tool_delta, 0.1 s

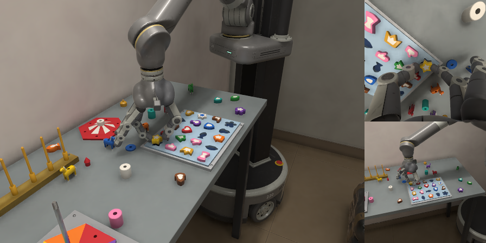R -83 434 699, 0 100 0, -99 0 -13, 25, tips 0 -26 176, 30 111 167, 0 23 178, -30 113 167. Base. Camera 1278, -1 49 87, 100 2 0

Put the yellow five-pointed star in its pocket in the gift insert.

R499500503500500500485t500502499i500500500m500496499r500505496 B500500500
